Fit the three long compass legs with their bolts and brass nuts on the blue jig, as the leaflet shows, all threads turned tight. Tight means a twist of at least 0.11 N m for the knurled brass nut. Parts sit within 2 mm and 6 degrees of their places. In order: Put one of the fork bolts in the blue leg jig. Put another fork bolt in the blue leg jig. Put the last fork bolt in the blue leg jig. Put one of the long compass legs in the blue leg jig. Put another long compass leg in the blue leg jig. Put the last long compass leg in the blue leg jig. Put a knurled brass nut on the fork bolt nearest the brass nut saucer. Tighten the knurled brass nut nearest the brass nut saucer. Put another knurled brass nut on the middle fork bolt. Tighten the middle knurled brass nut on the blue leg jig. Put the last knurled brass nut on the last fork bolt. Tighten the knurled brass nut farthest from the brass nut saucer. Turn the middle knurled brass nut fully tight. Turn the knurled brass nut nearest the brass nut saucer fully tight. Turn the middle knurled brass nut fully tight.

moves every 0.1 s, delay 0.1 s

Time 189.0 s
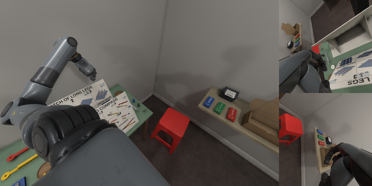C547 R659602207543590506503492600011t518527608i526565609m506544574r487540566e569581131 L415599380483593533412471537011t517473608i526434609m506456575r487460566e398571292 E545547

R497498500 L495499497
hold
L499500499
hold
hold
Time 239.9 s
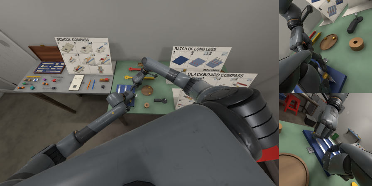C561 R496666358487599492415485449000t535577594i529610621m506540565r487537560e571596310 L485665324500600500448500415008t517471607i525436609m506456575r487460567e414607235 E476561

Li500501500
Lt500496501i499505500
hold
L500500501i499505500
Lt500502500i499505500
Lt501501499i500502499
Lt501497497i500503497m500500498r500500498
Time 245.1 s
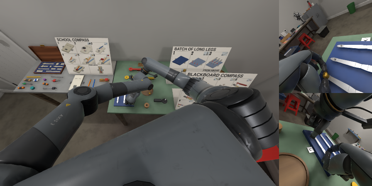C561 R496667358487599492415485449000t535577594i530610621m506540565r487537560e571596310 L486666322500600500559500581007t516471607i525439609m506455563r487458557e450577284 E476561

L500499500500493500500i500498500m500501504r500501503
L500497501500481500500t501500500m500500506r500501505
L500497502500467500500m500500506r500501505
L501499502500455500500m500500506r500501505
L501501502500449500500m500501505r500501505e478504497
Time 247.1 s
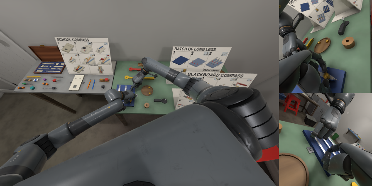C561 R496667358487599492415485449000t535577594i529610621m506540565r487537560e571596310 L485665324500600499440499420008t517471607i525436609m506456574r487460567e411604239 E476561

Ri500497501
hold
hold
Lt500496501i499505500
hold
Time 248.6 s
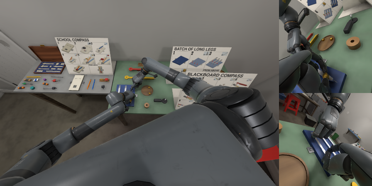C561 R496667358487599492415485449000t535577594i530610621m506540565r487537560e571596310 L485666324500600500439500421003t517468607i525442609m506456569r487460562e411604239 E476561

L501501501500532500500t501496499m500500497r500499498
L501500501499533500500t500495498i499504498m500500497r500499498
Ri500497501 L501500501499533499500t500494498i499505498m500500497r500499498
Ri500497501 L501500501499533499500t501493498i500506498m500499498r500499498e504473535
L501500501499533500500i500507497m500499498r500499498
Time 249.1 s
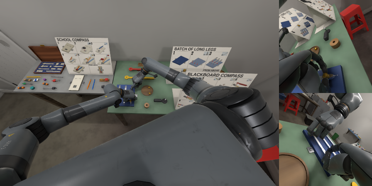C561 R496667358487599492415485449000t535577594i530610621m506540565r487537560e571596310 L486666324500600500403500474002t517468607i525443608m506456565r487458558e404584261 E476561

L502500500499533500500t501493498
L502500500499533500500r500499499
L502500500499534500500
L502500500499534500500
L502500500499533500500
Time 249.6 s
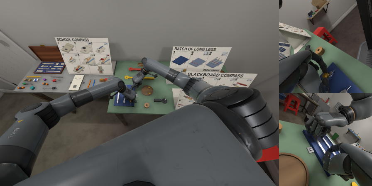C561 R496667358487599492415485449000t535577594i530610621m506540565r487537560e571596310 L486666324500600501404500529002t517467607i525443608m506455563r486457557e412582270 E476561

L501500499499533500500
Ri500497501 L501500499499533500500
Ri500497501 L502501499499534500500
L501501499500534500500
Ri500497501 L501500499500533501500e533493513
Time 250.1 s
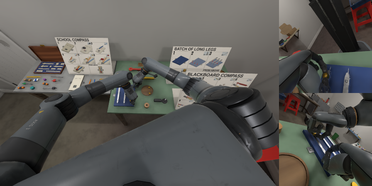C561 R496667358487599492415485449000t535577594i530610620m506540565r487537560e571596310 L487666323501600500444500583002t517467607i525443608m506455563r486457556e431580280 E476561

L501500499500533501500
L501501499500534501500
L501501499500534500500
L500500499500533500500
L500501499500533501500e522495503
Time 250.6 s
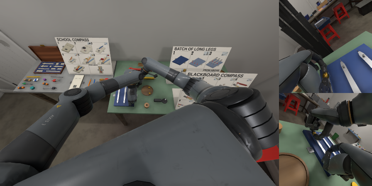C561 R496667358487599492415485449000t535577594i530610620m506540565r487537560e571596310 L487666323501600500496500600002t517467607i525443609m506455563r486457556e444578284 E476561

L500501499500534501500
L500500499500534501500
L500501499500530501500
L500501499500524500500e503503500
Ri500497502 L500500499500516500500
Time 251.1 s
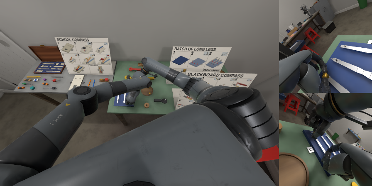C561 R496667358487599492415485449000t535577594i530610620m506540565r487537560e571596310 L486666322500600500551500586002t517467607i525443609m506455563r486457556e450576285 E476561

hold
L501501500t501495498i499506497
Ri500498501 Lt501497499i500504498
Lm500500501
hold
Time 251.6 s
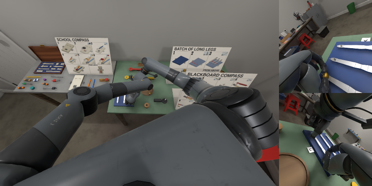C561 R496667358487599492415485449000t535577594i530611621m506540565r487537560e571596310 L486666322500600500559500581002t517468607i525443609m506455564r486457556e450577284 E476561

Ri500498500 Lt501498499i500502499m500500501
Lt499500500i500501500m500500499
Lt500501500i500499500m500500499
Ri500496501 Lt500502500i500499500
Lt500502500i500498500
Lt500503500i500497500
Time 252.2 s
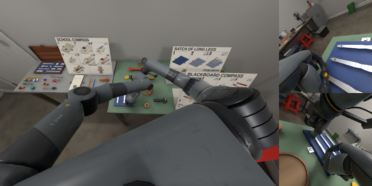C561 R496667358487599492415485449000t535577594i530610620m506540565r487537560e571596310 L486666322500600500559500581005t517470607i525441609m506455563r486457556e450577284 E476561

Li500497500
Lt500501500
L500499501500494500500
Ri500496502 L500497501500482500500i500499500m500501502r500501502
Ri500496502 L500497501500468500500i500499500m500500506r500501505
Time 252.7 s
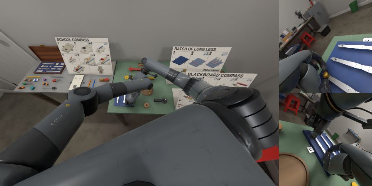C561 R496667358487599492415485449000t535577594i530610620m506540565r487537560e571596310 L487666322500600500553500585008t517471607i525438609m506455564r486457557e450577284 E476561

Ri500496502 L501499502500456500500m500500506r500501505
L501500503500449500500m500500506r500501505
L500500503500447500500m500500505r500501505e468504496
L499500503500447499500m500500505r500501504
L499500502500447499500m500500503r500501503
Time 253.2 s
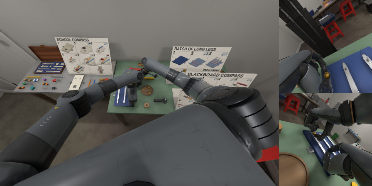C561 R496667358487599492415485449000t535577594i530610621m506540565r487537560e571596310 L487665323499600500461499592008t517471607i525437609m506456573r487459565e437580281 E476561

Ri500496501 L498499502500447499500e449508480
Ri500496501 L498499502500447499500
L498500502501446499500
L498501502501446500500
L497500501501448500500
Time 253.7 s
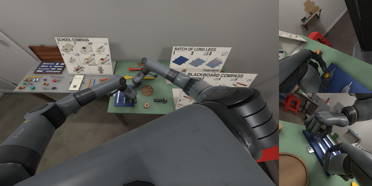C561 R496667358487599492415485449000t535577594i530610620m506540565r487537560e571596310 L486665325499600500401499517008t517471607i525437609m506456575r487460567e412585267 E476561

L498500500501452499500
L499500499501454499500
L500501498501454499500
L500501498502455500500
L499501498502460500500
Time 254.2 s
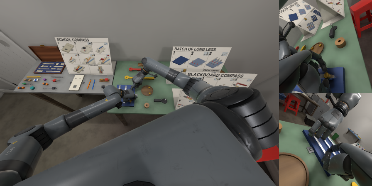C561 R496667358487599492415485449000t535577594i530610620m506540565r487537560e571596310 L485665325500600499424499435008t517471607i525437609m506456575r487460567e406597246 E476561

L499501498502468500500
L500501499501481501500
L501500500501493501500
hold
Ri500497502
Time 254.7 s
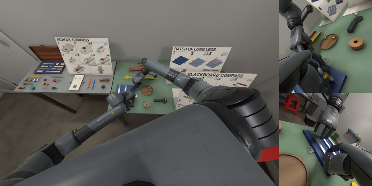C561 R496667358487599492415485449000t535577594i530610620m506540565r487537560e571596310 L485665324500600500448500415008t517471607i525437609m506456575r487460567e413606236 E476561

Lt501498500i500502500
Lt500496500i499505500
Ri500498501
Lt500497500i500505500
Lt500502500i500501500
Ri500498500 Lt501499499i500502498m500500499r500500499
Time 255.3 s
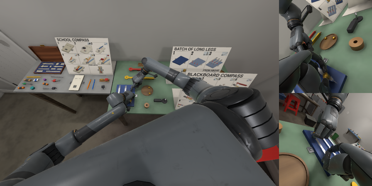C561 R496667358487599492415485449000t535577594i530611621m506540565r487537560e571596310 L485665324500600500448500415003t517469608i525441609m506456575r487460567e413606236 E476561

Lt501496498i500505497m500500497r500500497
Lt501493497i499506496
Ri500496501 Lm500500497r500500497
L500500501500507500500t501493498i499507497m500500497r500500497
L500501501500515500500m500500497r500500497
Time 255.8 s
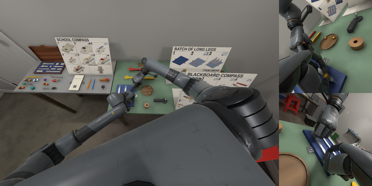C561 R496667358487599492415485449000t535577594i530611620m506540565r487537560e571596310 L485666324500600500448500415002t517468607i525442608m506456572r487460563e413606236 E476561

L501501501500523500500m500500497r500500497
L501501501499529500500m500500497r500500497
Ri500496502 L501501501499532500500m500500497
L501501501499533499500
L501501500499533499500m500500497r500499498e498470537
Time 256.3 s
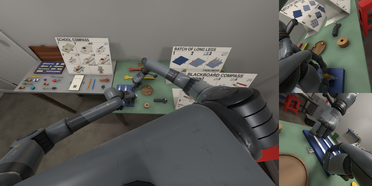C561 R496667358487599492415485449000t535577594i530610620m506540565r487537560e571596310 L486666325499600501416500445002t517468607i525443609m506456567r487460559e405594250 E476561

L501501500499533500500
Ri500497501 L501501500499533500500
Ri500497501 L501501500499533500500m500499499r500498499
Ri500497501 L501501500499533500500
L501501500499534500500
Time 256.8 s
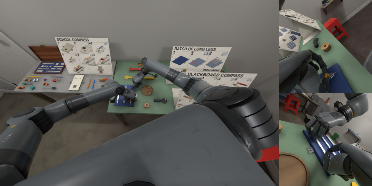C561 R496666358487599492415485449000t535577594i530610621m506540565r487537560e571596310 L486666324500600501400500503002t517468607i525443609m506456564r487458557e408582267 E476561

L501501499499534500500
Ri500497501 L501501499499533500500
Ri500497501 L501501500499533500500
L501501500500533500500
L501501499500533501500
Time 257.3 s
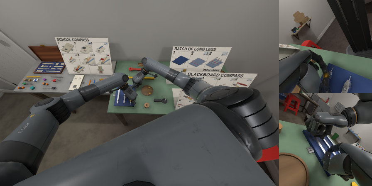C561 R496667358487599492415485449000t535577594i530610621m506540565r487537560e571596310 L487666324501600500424501565002t517468607i525443609m506455563r486457556e426581278 E476561

Ri500497501 L500501499500534501500
Ri500497501 L500501499500534501500e534492512
Ri500497501 L500501499500533501500
L500501499500533501500
L500501499500533500500
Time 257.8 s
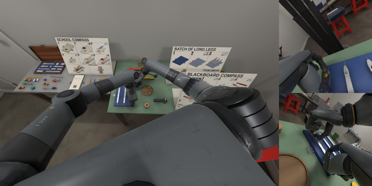C561 R496667358487599492415485449000t535577594i530610620m506540565r487537560e571596310 L487666323500600500470500595002t517468607i525442609m506455563r486457556e439579283 E476561

L500501499500534500500
L499501499500534501500
L499501500500533501500e515495503
L500501500500533501500
L500501500500528501500
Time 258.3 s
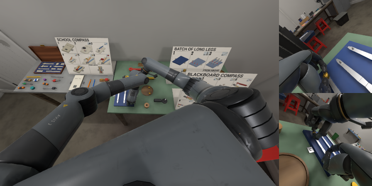C561 R496667358487599492415485449000t535577594i530610620m506540565r487537560e571596310 L486666322500600500536500593002t517467607i525442609m506455563r486457556e450576285 E476561

L500501500500521500500
L500501500500512500500
L500501500500505500500
hold
hold
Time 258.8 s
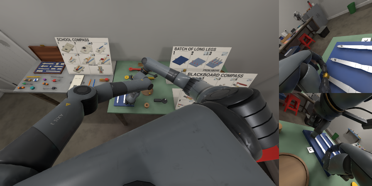C561 R496667358487599492415485449000t535577594i530610620m506540565r487537560e571596310 L486666322500600500559500580002t517467607i525442609m506455563r486457556e450576285 E476561

Ri500497502 Lt501496499i500504498
L501501501t500499500i500501500
Lt500501500i500499500
Ri500498501 Lt500502500i500498500
L500501500t500503500i500498500
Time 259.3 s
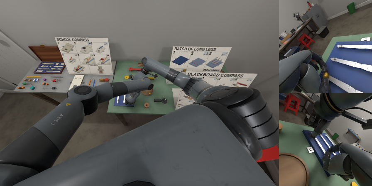C561 R496667358487599492415485449000t535577594i530610621m506540565r487537560e571596310 L486666322500600500559500580004t517468607i525440609m506455563r486457556e451576285 E476561

Lt500503500i500498500
Lt500502500i500498500
Ri500498500 Li500498500
Ri500498500 L500499500500494500500i500498500
L500498501500483500500i500499500
Ri500496501 L500497502500470500500i500499500m500501504r500501503
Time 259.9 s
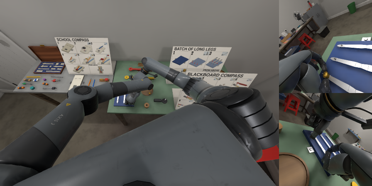C561 R496667358487599492415485449000t535577594i530611620m506540565r487537560e571596310 L486666322500600500554500584009t517471607i525437609m506455563r486457556e450576284 E476561

Ri500496501 L501498502500457500500m500500506r500502506
Ri500496501 L501500502500450500500m500500506r500502508
L500500502500448500500m500500506r500501506
Ri500496502 L500500502500447500500m500501505r500500504e458507491
Ri500495502 L499500503500446500500m500501504
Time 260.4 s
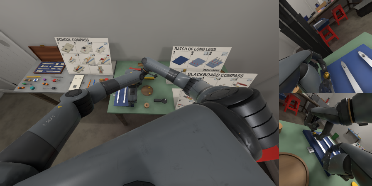C561 R496667358487599492415485449000t535577594i530610620m506540565r487537560e571596310 L487665323499600500473500596008t517471607i525436609m506456571r487460565e437580281 E476561

Ri500495502 L499500503501446499500r500500502
Ri500496502 L498500502501447499500
L498499502501447499500m500500501e451507470
L498500502501447499500
Ri500496501 L498500501501448500500
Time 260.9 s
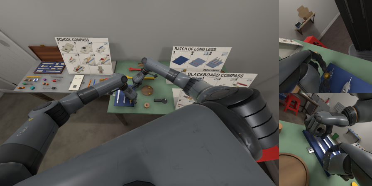C561 R496667358487599492415485449000t535577594i530610621m506540565r487537560e571596310 L487665324499600500408499538008t517471607i525436609m506456574r487459567e417584271 E476561

Ri500496501 L498500499501451500500
Ri500496501 L499500499501453499500
L500501499501454498500e496533454
L500501498502454499500
Ri500497501 L499501498502459500500
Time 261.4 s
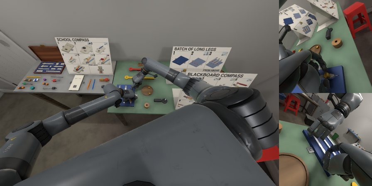C561 R496667358487599492415485449000t535577594i529610621m506540565r487537560e571596310 L485665324500600498418499443008t517471607i525436609m506456575r487459567e406597246 E476561

L500500499502467501500
Ri500497501 L500501500501480501500
L501501500501492501500
hold
hold
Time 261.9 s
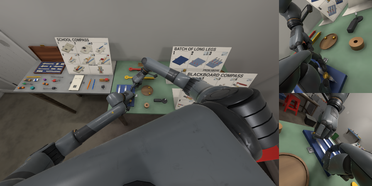C561 R496667358487599492415485449000t535577594i530610620m506540565r487537560e571596310 L485666324500600500448500414008t517471607i525436609m506456575r487459567e413606236 E476561

Lt500499501i500502500
Lt500496501i499505500
Ri500497502
Lt500496500i499505500
Lt500502500i499505500
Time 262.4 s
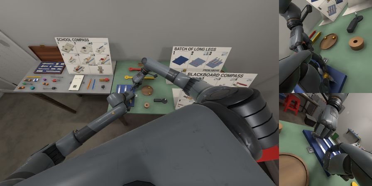C561 R496667358487599492415485449000t535577594i530610621m506540565r487537560e571596310 L485665324500600500448500415003t517469608i525441609m506456575r487459567e413606236 E476561

Ri500497501 Lt501500499i500502499
Ri500496501 Lt501496497i500504497m500500497r500500497
Ri500497501 L499500500i500503497
Ri500497501 Lt501495498i500503498m500500497r500500497
L500500501500507500500m500500497r500500497
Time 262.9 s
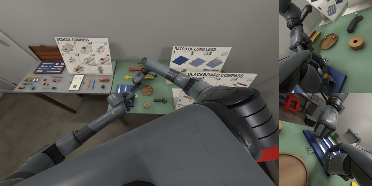C561 R496667358487599492415485449000t535577594i530610621m506540565r487537560e571596310 L485666324500600500448500415002t517468607i525442609m506456572r487459564e413606236 E476561

L501500501500516499500m500500497r500500497
L501500501500527499500m500500497r500500497
L501500501499534500500t500496499i499504498m500500497r500500497
Ri500497501 L502500502499538500500t500495499i499505498m500500497
L502500501499539500500i499506497m500500497r500499498
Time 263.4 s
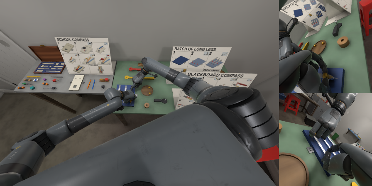C561 R496667358487599492415485449000t535577594i530610621m506540565r487537560e571596310 L486666324500600500413500451002t517468607i525443608m506456567r487459559e405592252 E476561

L501500501499539500500t501493498m500500497r500499498e504469540
L501500500499539499500t501493497i499506497m500499498
L502500500499539499500t501493497i499507497r500499498
Ri500496501 L502500500499539500500m500499499
Ri500496501 L502500499499540500500r500499499
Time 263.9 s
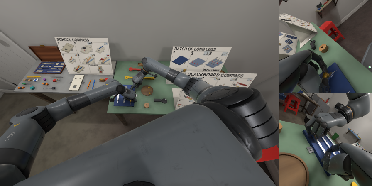C561 R496667358487599492415485449000t535577594i530610621m506540565r487537560e571596310 L486666324500600501402500520002t517467607i525443609m506455564r486458557e412583269 E476561

L502500499499540500500
Ri500497501 L502500499499539500500
L501500499499539501500
L499501498499540501500t501494498i499507496
L499501498499539501500t501496499i499506496
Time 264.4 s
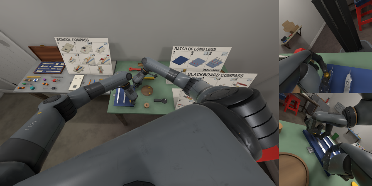C561 R495667358487599492415485449000t535577594i530611620m506540565r487537560e571596310 L487666323501600500441500581001t517466607i525443609m506455564r486457556e431581280 E476561

Ri500496502 L498500498500539501500e537492512
L498500498500539500500t501497499
Ri500495502 L499500499500539500500t501499500i500503498
Ri500495502 L500501498500539500500t501498499i500504498m500500501r500500501
L500501499500539500500t501497499e518494502
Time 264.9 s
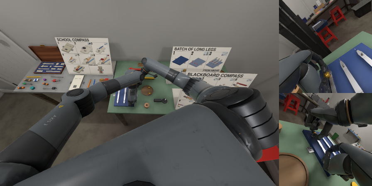C561 R496667358487599492415485450000t535577594i530610621m506540565r487537560e571596310 L487666322500600500503500600001t517467607i525443608m506455564r486457556e445579283 E476561

L499500499500538500500t501496499i500505498
L499500500500532501500t501495498i500506497m500500499
Ri500495501 L499501500500525501500r500500499
Ri500495501 L500501501501515500500t501495498i499507496
L500501501
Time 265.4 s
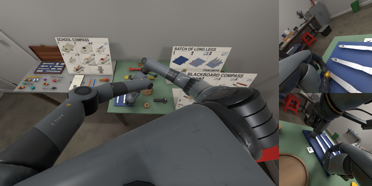C561 R495667358487599492415485450000t535577594i529610621m506540565r487537560e571596310 L486666322499600500558501582000t517466607i525443608m506455563r486457557e451576285 E476561

R501503500 L500501501500501500500
Ri500495502
Ri500495502
Ri500495502 Lt501496499i499506497
Ri500496502 Lt501498500i500503499
Ri500496502 Lt500501500i500499500
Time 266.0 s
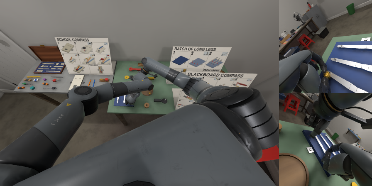C561 R495667358487599492415485450000t535577594i529609621m506540565r487537560e571596310 L486666321499600500560501580000t517466607i525443608m506455563r486457556e451576285 E476561

hold
Ri500496501 Lt500502500i500498500
Ri500496501 Lt500503500i500498500
Ri500496501 Lt500504500i500497500
Lt500502500i500497500
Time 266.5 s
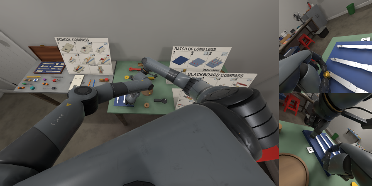C561 R496667358487599492415485450000t535577594i530610621m506540565r487537560e571596310 L486666322499600500560500580005t517469607i525441608m506455563r486457556e451576285 E476561

Li500497500
Ri500496502
Ri500496502 L500500500500499500500
L501498501500490500500i500500501
L501497501500478499500m500500501r500500501
